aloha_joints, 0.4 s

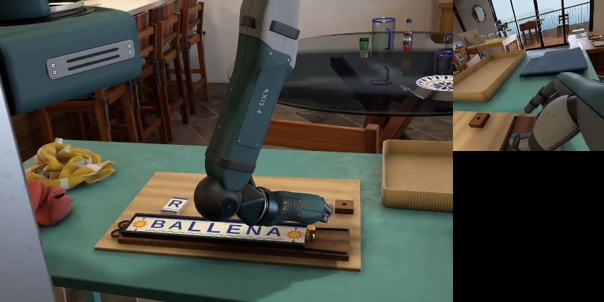R joints 22 97 108 -87 66, 466 -120 100, 75 30 -59, 37 -93 0, 23, tips 15 20 124, 15 74 126, 7 43 74. Torso joints 943. Base. Camera -256 -573 590, 68 62 -39, 65 -76 -7
[0.376, 1.692, 1.888, -1.518, 1.156, 0.24, 0.015, 0.020, 0.124, 0.015, 0.074, 0.126, 0.007, 0.043, 0.074, 0.943, 0.000, 0.000, 0.000]

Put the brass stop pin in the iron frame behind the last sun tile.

[0.430, 1.613, 2.055, -1.610, 1.157, 0.33, 0.015, 0.015, 0.124, 0.015, 0.079, 0.126, 0.007, 0.043, 0.073, 0.943, 0.000, 0.000, 0.000]
